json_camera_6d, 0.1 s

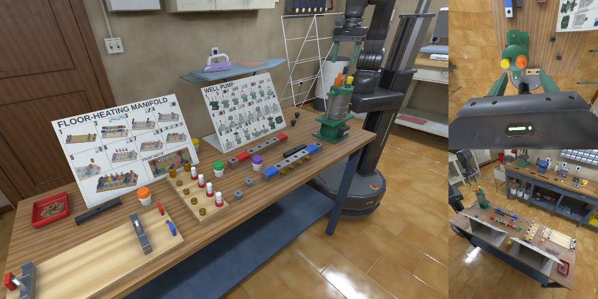R 499 -374 893, 4 85 52, -64 -38 67, 67. Base. Camera 1297, -4 -85 -52
{"arm": {"position": [0.499, -0.374, 0.893], "rotation": [-0.768, 0.362, -0.528, -0.639, -0.380, 0.669], "gripper": 0.067}, "base": [0.000, 0.000, 0.000]}

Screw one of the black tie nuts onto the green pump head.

{"arm": {"position": [0.482, -0.390, 0.933], "rotation": [-0.713, 0.393, -0.581, -0.700, -0.349, 0.623], "gripper": 0.038}, "base": [0.000, 0.000, 0.000]}
